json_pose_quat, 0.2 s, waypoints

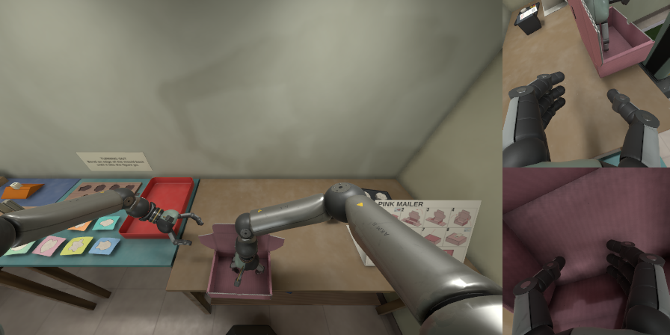R 384 15 20, 2 0 -100, 30 95 0, 64, tips 0 -42 145, 23 39 145, 0 39 146, -23 40 146. L 484 243 131, -12 -81 -58, -88 36 -31, 66, tips 0 42 145, 23 -41 147, 0 -41 147, -23 -41 147. Base. Head 0 41. Camera 136 2 802, 75 0 -66, 0 -100 0
{"right": {"position": [0.384, 0.015, 0.020], "rotation": [0.011, 0.152, 0.988, 0.000], "gripper": 0.064, "thumb": [0.000, -0.042, 0.145], "index": [0.023, 0.039, 0.145], "middle": [0.000, 0.039, 0.146], "ring": [-0.023, 0.040, 0.146]}, "left": {"position": [0.484, 0.243, 0.131], "rotation": [0.284, 0.437, -0.774, 0.361], "gripper": 0.066, "thumb": [0.000, 0.042, 0.145], "index": [0.023, -0.041, 0.147], "middle": [0.000, -0.041, 0.147], "ring": [-0.023, -0.041, 0.147]}, "base": [0.000, 0.000, 0.000], "head": [0.000, 0.722]}

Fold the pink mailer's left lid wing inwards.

{"right": {"position": [0.385, 0.012, 0.008], "rotation": [0.013, 0.153, 0.988, -0.009], "gripper": 0.066, "index": [0.023, 0.043, 0.147], "middle": [0.000, 0.041, 0.147], "ring": [-0.023, 0.041, 0.147]}, "left": {"position": [0.509, 0.236, 0.130], "rotation": [0.336, 0.527, -0.692, 0.361], "thumb": [0.000, 0.043, 0.145]}, "head": [0.000, 0.724]}
